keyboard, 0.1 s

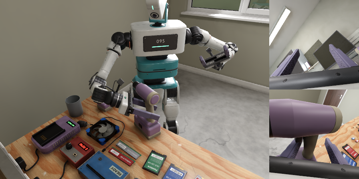R 68 553 657, 92 39 -3, 3 -15 -99, 73. L 353 357 833, -44 -57 -70, -86 49 14, 100. Camera 693, -2 54 84, 100 4 0

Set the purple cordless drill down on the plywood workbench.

R> z3
